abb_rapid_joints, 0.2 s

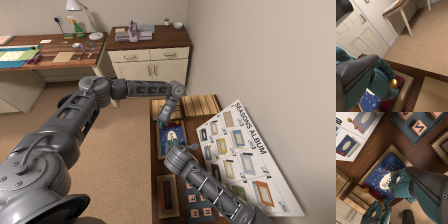R joints 63 2 -95 97 38 -59 -137, 408 253 79, 47 84 -26, -12 -24 -96, 0, tips 33 78 94, 29 109 122, 5 40 64, -10 37 58. L joints 68 55 -86 80 105 -101 -136, 451 355 32, 0 0 -100, 95 31 0, 26, tips 16 -26 124, 23 -67 126, 7 -67 125, -10 -41 58. Torso joints 436. Base. Head 48 55. Camera 209 53 686, 39 43 -82, 74 -67 0
T_ROB_R: MoveAbsJ [63.1,2.3,-94.6,97.5,37.6,-59.1,-137.2], vmax, fine, tool0;
T_ROB_R: g_MoveTo 0.0;
T_ROB_R: Set_thumb [32.8,78.2,94.1];
T_ROB_R: Set_index [28.7,109.1,121.8];
T_ROB_R: Set_middle [5.4,40.4,64.3];
T_ROB_R: Set_ring [-10.3,37.5,58.5];
T_ROB_L: MoveAbsJ [68.2,54.6,-86.0,79.8,105.1,-101.3,-136.5], vmax, fine, tool0;
T_ROB_L: g_MoveTo 26.3;
T_ROB_L: Set_thumb [15.6,-25.9,124.3];
T_ROB_L: Set_index [23.1,-67.2,125.7];
T_ROB_L: Set_middle [6.6,-67.2,125.2];
T_ROB_L: Set_ring [-10.2,-41.3,57.9];
Set_torso [435.7];
Set_base [0.0,0.0,0.0];
Set_head [47.6,54.6];

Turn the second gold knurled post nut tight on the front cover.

T_ROB_R: MoveAbsJ [62.7,2.5,-94.8,97.3,37.1,-58.5,-137.1], vmax, fine, tool0;
T_ROB_R: Set_thumb [32.8,78.1,94.0];
T_ROB_R: Set_index [30.4,122.6,115.3];
T_ROB_R: Set_middle [5.3,40.8,64.0];
T_ROB_R: Set_ring [-9.9,37.5,59.0];
T_ROB_L: MoveAbsJ [64.5,61.5,-82.3,82.5,114.0,-88.6,-115.4], vmax, fine, tool0;
T_ROB_L: g_MoveTo 26.2;
T_ROB_L: Set_thumb [15.8,-25.7,124.3];
T_ROB_L: Set_middle [6.6,-66.5,125.2];
T_ROB_L: Set_ring [-10.2,-40.6,62.2];
